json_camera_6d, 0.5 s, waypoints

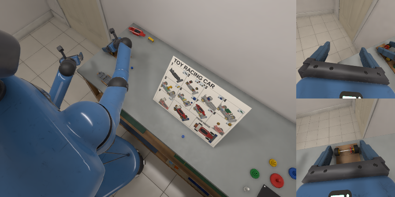R -260 -358 1256, -58 -19 79, 65 -69 31, 86. L -454 -251 1128, -22 -46 86, 96 -27 10, 94. Base. Camera 1002, -2 -43 -90
{"right": {"position": [-0.260, -0.358, 1.256], "rotation": [-0.484, -0.697, -0.529, 0.653, -0.690, 0.312], "gripper": 0.086}, "left": {"position": [-0.454, -0.251, 1.128], "rotation": [-0.185, -0.845, -0.503, 0.957, -0.271, 0.104], "gripper": 0.094}, "base": [0.000, 0.000, 0.000]}

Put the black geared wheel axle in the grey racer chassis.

{"right": {"position": [-0.260, -0.358, 1.257], "rotation": [-0.484, -0.698, -0.528, 0.654, -0.689, 0.312], "gripper": 0.046}, "left": {"position": [-0.454, -0.251, 1.128], "rotation": [-0.185, -0.845, -0.503, 0.957, -0.271, 0.104], "gripper": 0.094}, "base": [0.000, 0.000, 0.000]}
